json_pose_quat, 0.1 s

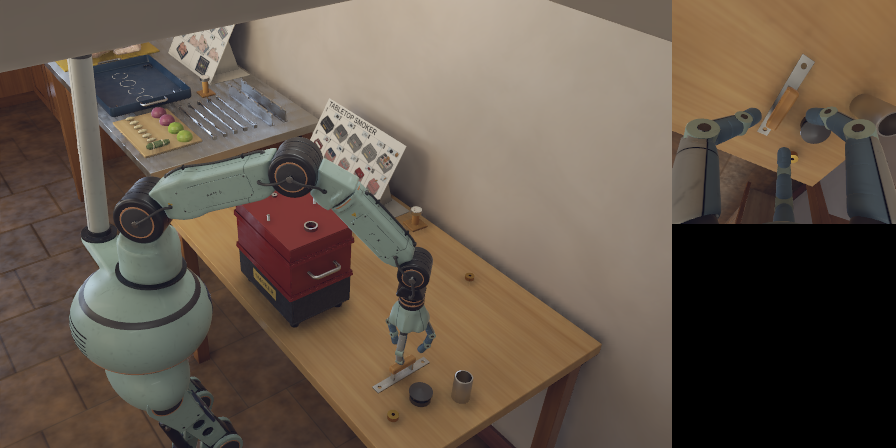R 414 -444 97, 0 0 -100, 2 -100 0, 58, tips 0 -37 146, 32 18 147, -32 19 147. Base. Camera -435 -1283 1301, 49 65 -58, 81 -59 2
{"arm": {"position": [0.414, -0.444, 0.097], "rotation": [0.000, 1.000, 0.011, 0.000], "gripper": 0.058, "thumb": [0.000, -0.037, 0.146], "index": [0.032, 0.018, 0.147], "middle": [-0.032, 0.019, 0.147]}, "base": [0.000, 0.000, 0.000]}

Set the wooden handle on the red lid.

{"arm": {"position": [0.414, -0.443, 0.091], "rotation": [0.001, 1.000, 0.011, 0.000], "gripper": 0.059, "index": [0.032, 0.019, 0.147]}}
